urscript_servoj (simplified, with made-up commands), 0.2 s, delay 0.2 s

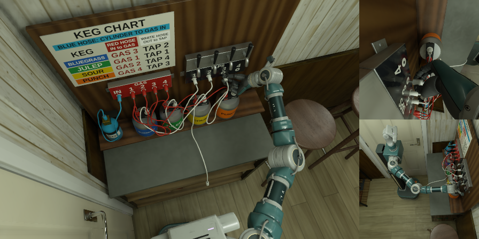R joints 74 39 -49 49 -87 79 -55, 749 -236 1121, 51 83 -20, -9 -18 -98, 6, tips 13 35 124, 25 58 126, 6 55 125, -10 43 56, -22 42 51. Torso joints 758. Base. Camera 129 40 2057, 42 -5 -91, -11 -99 0
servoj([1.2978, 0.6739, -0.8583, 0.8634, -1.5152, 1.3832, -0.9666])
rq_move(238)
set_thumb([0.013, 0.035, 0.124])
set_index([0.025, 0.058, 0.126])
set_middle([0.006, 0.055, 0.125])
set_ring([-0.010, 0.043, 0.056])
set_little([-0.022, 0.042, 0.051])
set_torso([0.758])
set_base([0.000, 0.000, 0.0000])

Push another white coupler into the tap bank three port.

servoj([1.2994, 0.6727, -0.8582, 0.8576, -1.5144, 1.3849, -0.9715])
rq_move(255)
set_thumb([0.016, 0.048, 0.120])
set_index([0.023, 0.049, 0.123])
set_middle([0.006, 0.049, 0.122])
set_ring([-0.011, 0.043, 0.056])
set_base([0.000, 0.000, -0.0002])
